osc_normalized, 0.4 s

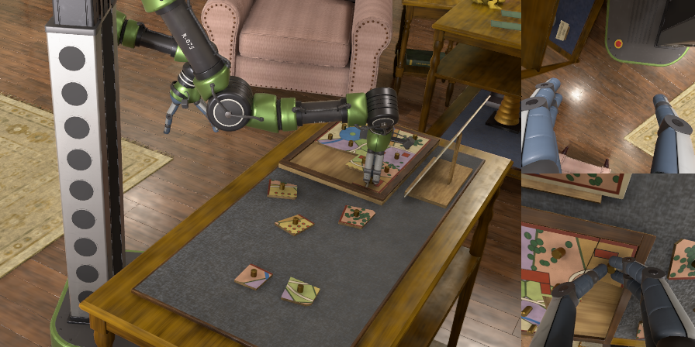R 623 -149 838, 0 0 -100, -22 -97 0, 2, tips 0 -9 146, 12 10 147, -12 11 147. L 128 221 739, 16 0 -99, -99 0 -16, 126, tips 0 75 145, 12 -74 147, -12 -74 147. Base. Camera 345 -1796 1826, 0 85 -52, 100 4 6

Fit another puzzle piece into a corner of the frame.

[0.000, 0.000, 0.000, 0.000, 0.000, 0.000, 0.76, 0.000, -0.057, 0.005, 0.000, 0.048, 0.002, 0.000, 0.043, 0.006, 0.000, 0.000, 0.000, 0.000, 0.000, 0.000, -1.00, 0.000, 0.000, 0.000, 0.000, 0.000, 0.000, 0.000, 0.000, 0.000, 0.000, 0.000, 0.000]
